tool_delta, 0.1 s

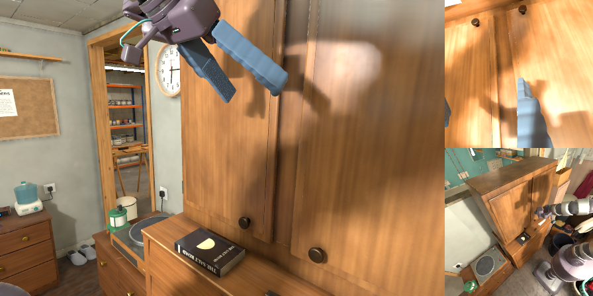R 15 -12 487, 55 66 51, -68 -1 73, 116. Camera 389, 0 20 98, 100 -1 0

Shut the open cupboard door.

done
